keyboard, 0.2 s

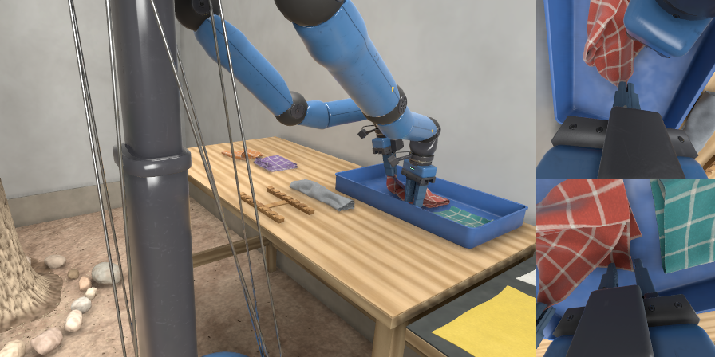R 455 450 1123, -1 100 3, 32 3 -95, 32. L 411 392 1230, 22 97 -5, -80 15 -57, 2. Base. Camera 478, 0 32 95, 100 -1 0

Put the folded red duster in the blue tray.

R> f3 L> x2
